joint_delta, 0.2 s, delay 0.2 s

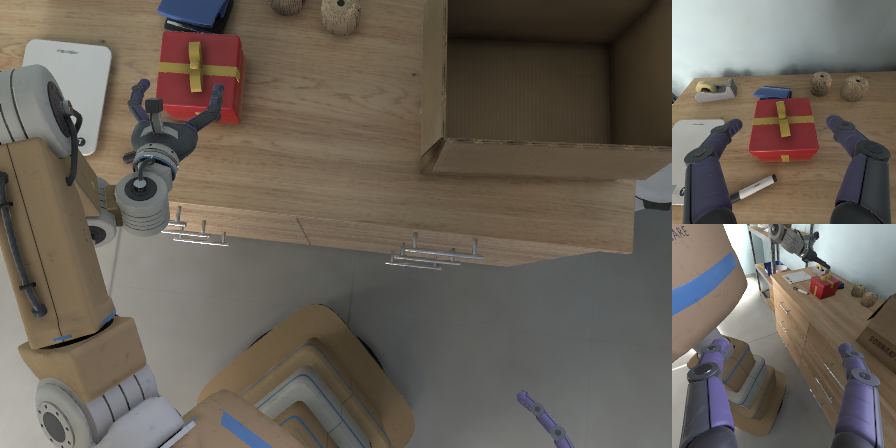R joints 82 45 -70 107 -55 41 153, 321 -67 1150, -31 83 -46, 94 33 -4, 126, tips 0 -74 146, 0 74 147. L joints -50 122 -44 135 80 -70 -173, 294 618 1025, 58 65 -49, 74 -67 -2, 100, tips 0 58 146, 0 -58 147. Torso joints 566. Camera 285 210 1877, 8 10 -99, 78 -62 0

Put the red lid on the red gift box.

done
